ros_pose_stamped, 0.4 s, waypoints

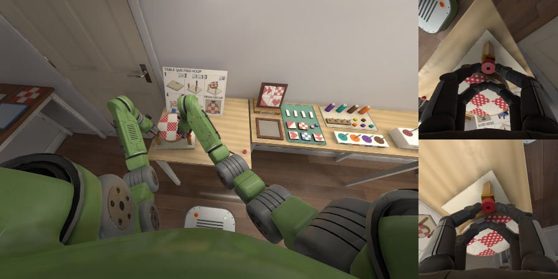R 524 185 994, 11 21 -97, -90 43 -1, 19, tips 19 -17 146, 18 18 146, -18 4 142, -18 -6 142. L 507 356 993, 19 -17 -97, 65 76 0, 19, tips 18 17 146, 18 -18 146, -18 -6 142, -18 4 142. Base. Camera 101 9 1652, 51 5 -86, 10 -99 0
right_pose: {position: {x: 0.5240, y: 0.1851, z: 0.9937}, orientation: {x: -0.530, y: 0.840, z: 0.061, w: 0.103}}
right_gripper: {position: 0.0190}
right_thumb: {thumb_x: 0.0187, thumb_y: -0.0168, thumb_z: 0.1460}
right_index: {index_x: 0.0184, index_y: 0.0181, index_z: 0.1459}
right_middle: {middle_x: -0.0184, middle_y: 0.0044, middle_z: 0.1420}
right_ring: {ring_x: -0.0184, ring_y: -0.0063, ring_z: 0.1421}
left_pose: {position: {x: 0.5071, y: 0.3558, z: 0.9931}, orientation: {x: 0.347, y: 0.929, z: -0.045, w: 0.120}}
left_gripper: {position: 0.0186}
left_thumb: {thumb_x: 0.0181, thumb_y: 0.0170, thumb_z: 0.1457}
left_index: {index_x: 0.0184, index_y: -0.0176, index_z: 0.1460}
left_middle: {middle_x: -0.0184, middle_y: -0.0057, middle_z: 0.1419}
left_ring: {ring_x: -0.0184, ring_y: 0.0044, ring_z: 0.1417}
base: {forward: 0.0000, left: 0.0000, turn_left: 0.000}

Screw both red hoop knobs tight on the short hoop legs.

right_pose: {position: {x: 0.5331, y: 0.1740, z: 0.9937}, orientation: {x: -0.109, y: 0.986, z: 0.012, w: 0.126}}
right_gripper: {position: 0.0034}
right_thumb: {thumb_x: 0.0187, thumb_y: 0.0002, thumb_z: 0.1391}
right_index: {index_x: 0.0194, index_y: -0.0069, index_z: 0.1349}
right_middle: {middle_x: -0.0184, middle_y: -0.0076, middle_z: 0.1360}
right_ring: {ring_x: -0.0184, ring_y: 0.0057, ring_z: 0.1361}
left_pose: {position: {x: 0.4958, y: 0.3486, z: 0.9911}, orientation: {x: 0.721, y: 0.687, z: -0.059, w: 0.063}}
left_gripper: {position: 0.0033}
left_thumb: {thumb_x: 0.0183, thumb_y: -0.0040, thumb_z: 0.1367}
left_index: {index_x: 0.0184, index_y: 0.0133, index_z: 0.1310}
left_middle: {middle_x: -0.0184, middle_y: 0.0112, middle_z: 0.1331}
left_ring: {ring_x: -0.0184, ring_y: -0.0115, ring_z: 0.1327}
base: {forward: -0.0003, left: -0.0002, turn_left: 0.000}
